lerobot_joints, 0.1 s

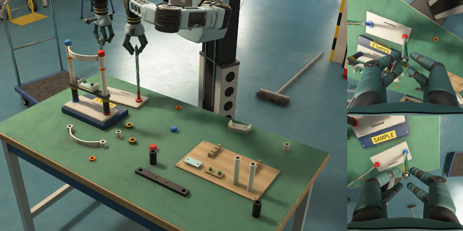R joints 110 54 -108 117 100 -84 139, 422 -196 1025, 0 0 -100, 20 -98 0, 18, tips 19 -17 130, 19 17 131, -19 12 129, -19 -13 129. L joints 101 18 -94 113 -81 86 -124, 343 -11 1025, 0 0 -100, -78 62 0, 19, tips 19 17 131, 19 -18 131, -19 -13 129, -19 13 129. Torso joints 730. Base. Camera 1052 1641 1787, -41 -75 -52, -88 48 0
{"right_j1.pos": 110.4, "right_j2.pos": 54.4, "right_j3.pos": -107.5, "right_j4.pos": 116.7, "right_j5.pos": 100.0, "right_j6.pos": -84.1, "right_j7.pos": 138.7, "right_grip.pos": 16, "right_thumb_x.pos": 18.7, "right_thumb_y.pos": -16.9, "right_thumb_z.pos": 130.3, "right_index_x.pos": 18.6, "right_index_y.pos": 17.1, "right_index_z.pos": 130.6, "right_middle_x.pos": -18.6, "right_middle_y.pos": 11.6, "right_middle_z.pos": 128.8, "right_ring_x.pos": -18.6, "right_ring_y.pos": -12.7, "right_ring_z.pos": 129.1, "left_j1.pos": 100.7, "left_j2.pos": 18.1, "left_j3.pos": -94.0, "left_j4.pos": 113.2, "left_j5.pos": -80.9, "left_j6.pos": 85.5, "left_j7.pos": -124.1, "left_grip.pos": 17, "left_thumb_x.pos": 18.6, "left_thumb_y.pos": 17.4, "left_thumb_z.pos": 130.8, "left_index_x.pos": 18.6, "left_index_y.pos": -17.6, "left_index_z.pos": 131.0, "left_middle_x.pos": -18.6, "left_middle_y.pos": -12.6, "left_middle_z.pos": 128.8, "left_ring_x.pos": -18.6, "left_ring_y.pos": 12.7, "left_ring_z.pos": 129.0, "t1.pos": 729.6, "forward.pos": 0.0, "left.pos": 0.0, "turn_left.pos": 0.0}

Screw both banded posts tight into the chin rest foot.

{"right_j1.pos": 110.3, "right_j2.pos": 55.4, "right_j3.pos": -107.5, "right_j4.pos": 116.0, "right_j5.pos": 99.9, "right_j6.pos": -84.5, "right_j7.pos": 111.7, "right_grip.pos": 17, "right_thumb_x.pos": 18.7, "right_thumb_y.pos": -18.0, "right_thumb_z.pos": 131.2, "right_index_x.pos": 18.6, "right_index_y.pos": 17.3, "right_index_z.pos": 130.6, "right_middle_x.pos": -18.6, "right_middle_y.pos": 17.6, "right_middle_z.pos": 130.5, "right_ring_x.pos": -18.6, "right_ring_y.pos": -16.6, "right_ring_z.pos": 130.8, "left_j1.pos": 102.8, "left_j2.pos": 18.7, "left_j3.pos": -95.2, "left_j4.pos": 115.8, "left_j5.pos": -79.4, "left_j6.pos": 83.8, "left_j7.pos": -85.4, "left_grip.pos": 18, "left_thumb_x.pos": 18.6, "left_thumb_y.pos": 18.1, "left_thumb_z.pos": 130.8, "left_index_x.pos": 18.6, "left_index_y.pos": -17.7, "left_index_z.pos": 130.9, "left_middle_x.pos": -18.6, "left_middle_y.pos": -17.2, "left_middle_z.pos": 130.6, "left_ring_x.pos": -18.6, "left_ring_y.pos": 17.0, "left_ring_z.pos": 130.8, "t1.pos": 729.2, "forward.pos": 0.0, "left.pos": -0.1, "turn_left.pos": 0.0}
